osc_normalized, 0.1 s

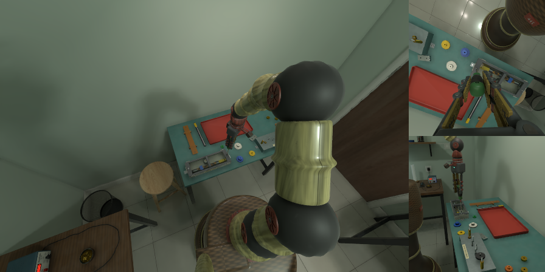R 485 -48 966, -2 0 -100, -66 76 1, 31. Base. Camera 46 181 1745, 55 -8 -83, -15 -99 0

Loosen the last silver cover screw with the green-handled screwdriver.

[0.011, -0.008, 0.000, 0.000, 0.006, 0.341, 1.00, 0.000, 0.000, 0.000]
